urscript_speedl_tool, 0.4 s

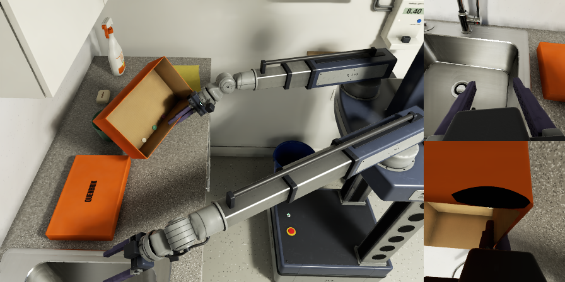R -139 808 830, -80 51 -30, 58 79 -19, 2. L -261 825 314, -80 59 -10, -19 -8 98, 60. Camera 945, 0 74 68, 100 -1 0

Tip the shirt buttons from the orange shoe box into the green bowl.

speedl(in_tool([0.149, -0.143, 0.016, 0.41, 0.44, -0.42]), a=5) # right
rq_move(255) # right
speedl(in_tool([0.000, 0.000, 0.000, 0.00, 0.00, 0.00]), a=5) # left
rq_move(63) # left
